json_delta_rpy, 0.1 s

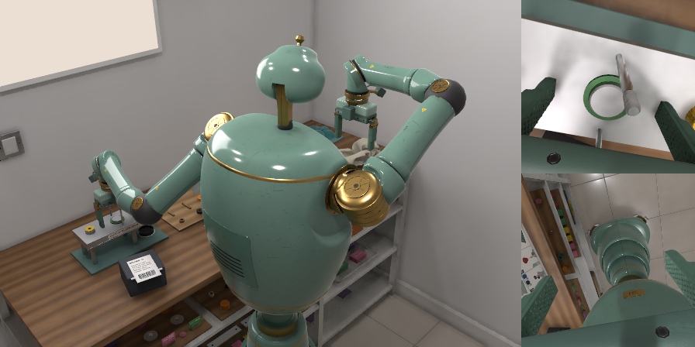R 347 26 445, 0 0 -100, 0 -100 0, 110. L -159 628 122, 0 0 -100, 100 0 0, 102. Base. Camera -783 -835 1113, 58 66 -48, 74 -67 -3

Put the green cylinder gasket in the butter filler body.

{"left": {"position": {"x": 0.5, "y": 0.8, "z": 2.4}}}
